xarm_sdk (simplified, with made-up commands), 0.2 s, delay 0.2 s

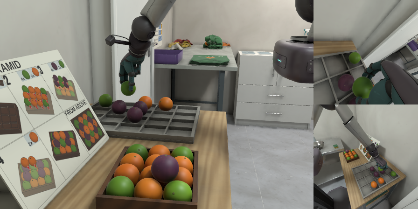R 620 -177 958, 0 0 -100, 56 -83 0, 47, tips 15 16 124, 24 78 126, 7 78 125, -10 43 56, -22 42 51. Base. Camera 306 929 1205, 18 -95 -27, -98 -19 1
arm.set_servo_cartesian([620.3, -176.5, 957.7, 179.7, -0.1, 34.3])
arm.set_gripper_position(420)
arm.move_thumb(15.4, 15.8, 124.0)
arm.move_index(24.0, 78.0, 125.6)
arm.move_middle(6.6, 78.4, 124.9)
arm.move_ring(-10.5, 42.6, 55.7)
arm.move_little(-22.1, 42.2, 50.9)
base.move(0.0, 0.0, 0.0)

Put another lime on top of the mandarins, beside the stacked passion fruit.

arm.set_servo_cartesian([566.9, -61.6, 961.7, 180.3, 0.0, 37.6])
arm.set_gripper_position(287)
arm.move_thumb(16.3, 26.8, 122.4)
arm.move_index(23.5, 71.5, 124.4)
arm.move_middle(5.6, 72.8, 123.3)
arm.move_ring(-10.7, 42.8, 55.4)
arm.move_little(-21.7, 42.2, 50.8)
base.move(-0.1, 0.1, 0.0)
